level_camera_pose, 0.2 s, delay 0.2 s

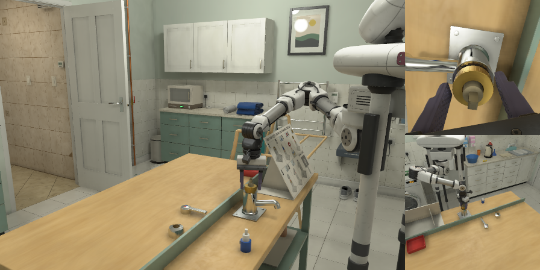R 190 471 1216, 1 100 -1, -99 1 15, 57. Base. Camera 1407, 0 21 98, 100 0 0
R547618554501600499401501515057 B500500500

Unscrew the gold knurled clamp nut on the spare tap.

R547618554500600500401500514011
